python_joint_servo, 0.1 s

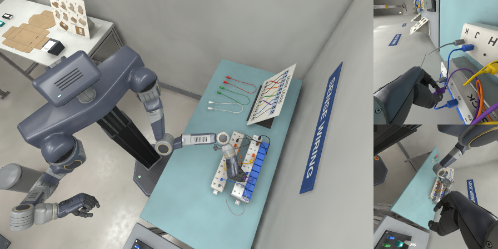R joints 106 56 -51 122 120 -107 -89, 281 -303 347, 56 10 -82, -18 98 0, 14, tips 15 26 124, 15 68 125, 6 43 74, -10 40 66, -22 39 59. L joints -26 38 73 81 26 -72 -144, 630 278 144, 79 27 -56, -34 94 -3, 2, tips 18 -34 124, 17 -57 126, 7 -45 62, -10 -43 56, -22 -42 51. Torso joints 736. Base. Camera 664 17 1222, -39 23 -89, 69 71 -12
right.servo_j([1.857, 0.986, -0.883, 2.132, 2.099, -1.860, -1.559])
right.gripper.move(0.014)
right.move_thumb(0.015, 0.026, 0.124)
right.move_index(0.015, 0.068, 0.125)
right.move_middle(0.006, 0.043, 0.074)
right.move_ring(-0.010, 0.040, 0.066)
right.move_little(-0.022, 0.039, 0.059)
left.servo_j([-0.454, 0.662, 1.271, 1.418, 0.452, -1.256, -2.507])
left.gripper.move(0.002)
left.move_thumb(0.018, -0.034, 0.124)
left.move_index(0.017, -0.057, 0.126)
left.move_middle(0.007, -0.045, 0.062)
left.move_ring(-0.010, -0.043, 0.056)
left.move_little(-0.022, -0.042, 0.051)
torso.move(0.736)
base.move(0.000, 0.000, 0.000)

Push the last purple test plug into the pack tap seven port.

right.move_little(-0.021, 0.039, 0.059)
left.servo_j([-0.456, 0.662, 1.271, 1.421, 0.449, -1.256, -2.503])
left.gripper.move(0.000)
left.move_thumb(0.018, -0.045, 0.121)
left.move_index(0.018, -0.046, 0.122)
left.move_ring(-0.010, -0.042, 0.056)
left.move_little(-0.021, -0.041, 0.051)
